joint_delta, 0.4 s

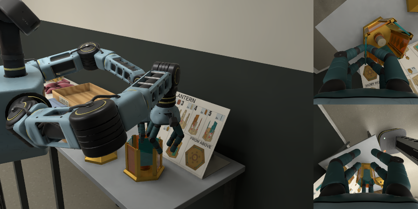R joints 127 67 -113 112 -73 95 54, 427 -293 270, 0 0 -100, -98 18 0, 22, tips 18 -19 131, 19 20 131, -19 19 131, -19 -19 131. L joints 106 0 -107 75 -70 78 146, 464 -67 183, 0 0 -100, 25 97 0, 0, tips 18 7 130, 19 -7 130, -19 -7 131, -19 7 131. Torso joints 699. Base. Camera 61 -1004 704, 40 84 -35, 90 -43 1

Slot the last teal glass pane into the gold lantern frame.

R500500500500500500500499t500500500i500500500m500500500r500499500 L458493468501470454507500t500490495i500516491m500519490r500482491 B500500500
